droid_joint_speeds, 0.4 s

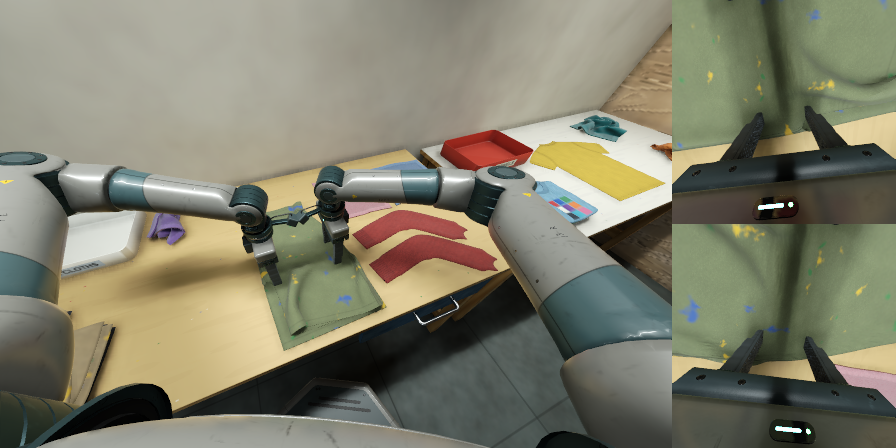R joints 79 9 -95 95 -101 84 -31, 548 57 818, 0 0 -100, 89 46 0, 77. L joints 86 48 -107 127 76 -76 18, 461 223 818, -1 0 -100, -89 -45 0, 76. Torso joints 683. Base. Head 5 48. Camera 134 9 1406, 66 6 -75, 9 -100 0

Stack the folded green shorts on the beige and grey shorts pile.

[-0.01, 0.00, -0.01, -0.02, 0.00, -0.01, -0.01, 0.48, -0.01, 0.00, 0.00, -0.01, -0.01, 0.01, -0.01, 0.47, 0.000, 0.000, 0.000, 0.000, 0.00, 0.00]
